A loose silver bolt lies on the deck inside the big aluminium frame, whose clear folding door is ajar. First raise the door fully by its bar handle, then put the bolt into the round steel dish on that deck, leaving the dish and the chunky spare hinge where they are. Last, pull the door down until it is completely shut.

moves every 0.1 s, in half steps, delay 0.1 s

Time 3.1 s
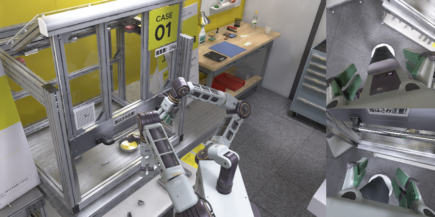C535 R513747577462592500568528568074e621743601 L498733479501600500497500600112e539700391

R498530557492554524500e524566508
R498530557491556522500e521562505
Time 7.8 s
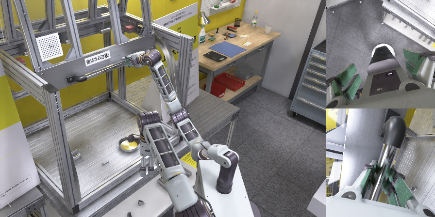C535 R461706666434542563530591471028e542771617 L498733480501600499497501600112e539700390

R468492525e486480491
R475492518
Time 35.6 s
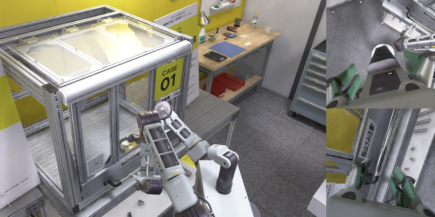C535 R480839555456556570542582461062e516745593 L499733480501600499497501600112e539700391

hold
R501498499
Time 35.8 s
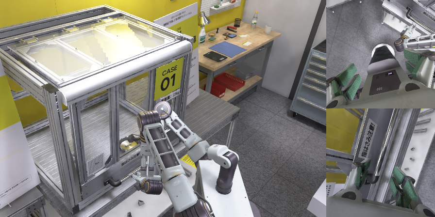C535 R480839555456556570542582461062e516745593 L499733480501600500497501600112e539700391

hold
hold
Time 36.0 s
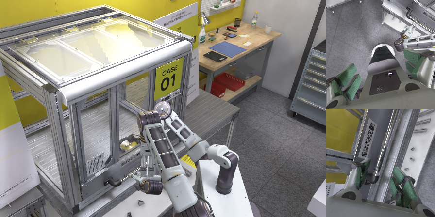C535 R480839555456556570542582461062e516745593 L499733480501600500497500600112e539700391

hold
hold
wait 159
done
